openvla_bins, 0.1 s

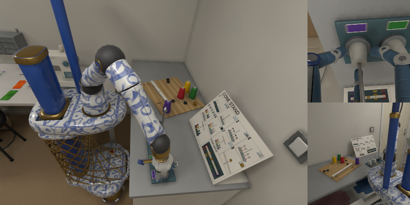R 47 315 708, 10 69 72, 41 -69 60, 50, tips 0 -34 146, 28 16 146, -29 16 146. Base. Camera 1603, 9 -75 -66

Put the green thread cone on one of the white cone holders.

128 128 128 128 128 128 108 128 128 128 128 128 128 128 128 128 128 128 128
